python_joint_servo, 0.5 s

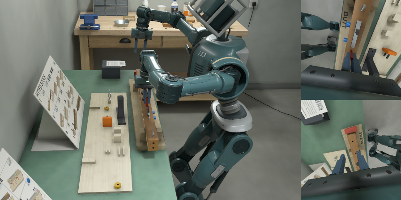R joints 115 75 -92 118 -73 99 -44, 373 -312 1082, 8 9 -99, -100 1 -8, 35. L joints 98 35 -90 119 -81 91 -5, 363 94 992, -1 0 -100, 100 2 -1, 5. Torso joints 380. Base. Camera 489 1491 1733, -9 -88 -47, -100 8 3
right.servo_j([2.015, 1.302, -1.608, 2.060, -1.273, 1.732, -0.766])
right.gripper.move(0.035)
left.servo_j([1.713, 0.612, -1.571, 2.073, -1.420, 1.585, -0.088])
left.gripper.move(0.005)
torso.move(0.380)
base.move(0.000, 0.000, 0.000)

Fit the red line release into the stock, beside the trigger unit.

left.servo_j([1.683, 0.613, -1.593, 2.080, -1.462, 1.561, -0.085])
left.gripper.move(0.000)
